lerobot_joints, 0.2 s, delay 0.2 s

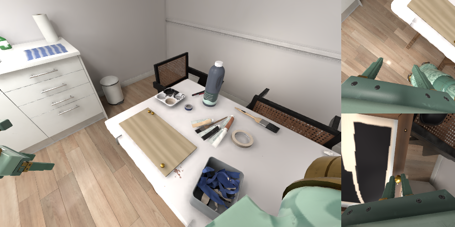R joints -50 9 118 45 81 -107 -45, -408 -508 812, 3 -1 -100, -82 -57 -2, 17. L joints 59 50 -51 102 98 -92 19, 538 233 939, 28 -31 -91, -76 -65 -1, 80. Torso joints 324. Base. Head -29 44. Camera 143 -40 1364, 63 -34 -69, -48 -88 0
{"right_j1.pos": -50.4, "right_j2.pos": 8.5, "right_j3.pos": 118.4, "right_j4.pos": 44.5, "right_j5.pos": 80.8, "right_j6.pos": -106.8, "right_j7.pos": -44.9, "right_grip.pos": 15, "left_j1.pos": 58.9, "left_j2.pos": 49.9, "left_j3.pos": -50.9, "left_j4.pos": 101.9, "left_j5.pos": 98.3, "left_j6.pos": -92.1, "left_j7.pos": 19.4, "left_grip.pos": 73, "t1.pos": 323.6, "forward.pos": 0.0, "left.pos": 0.0, "turn_left.pos": 0.0, "pan.pos": -28.6, "tilt.pos": 43.8}

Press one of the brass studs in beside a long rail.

{"right_j1.pos": -50.4, "right_j2.pos": 8.3, "right_j3.pos": 118.2, "right_j4.pos": 44.9, "right_j5.pos": 80.4, "right_j6.pos": -106.4, "right_j7.pos": -45.0, "right_grip.pos": 0, "left_j1.pos": 58.9, "left_j2.pos": 49.9, "left_j3.pos": -50.9, "left_j4.pos": 101.8, "left_j5.pos": 98.3, "left_j6.pos": -92.1, "left_j7.pos": 19.4, "left_grip.pos": 73, "t1.pos": 323.5, "forward.pos": 0.0, "left.pos": -0.1, "turn_left.pos": 0.0, "pan.pos": -28.6, "tilt.pos": 43.8}
